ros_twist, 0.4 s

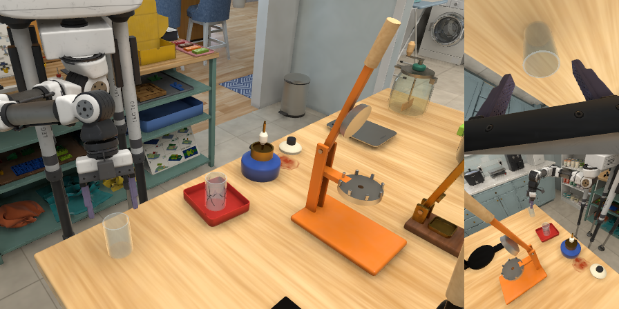R 756 -45 1022, 33 -2 -94, 9 100 1, 82. Camera 1431 -127 1565, -74 41 -53, 46 89 4

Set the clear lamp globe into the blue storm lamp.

twist: {linear: {x: -0.001, y: -0.001, z: -0.060}, angular: {x: -0.02, y: -0.02, z: 0.00}}
gripper: {position: 0.072}
